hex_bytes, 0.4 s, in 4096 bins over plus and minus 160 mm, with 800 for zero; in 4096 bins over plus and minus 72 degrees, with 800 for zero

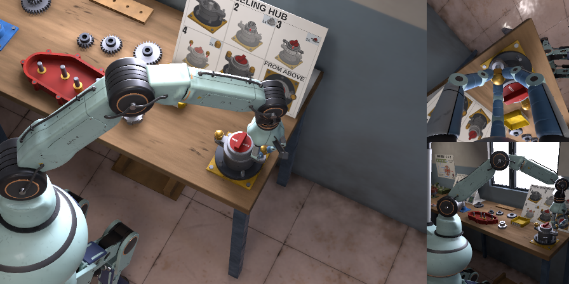R 148 1699 888, 0 100 0, -100 0 4, 16, tips 0 -16 146, 15 7 146, -13 8 146. Base. Camera 1834, 1 88 47, 100 -1 0

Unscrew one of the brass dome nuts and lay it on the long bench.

6D585E66E8FD78D9B3FE5800800800800800800800800800800800800
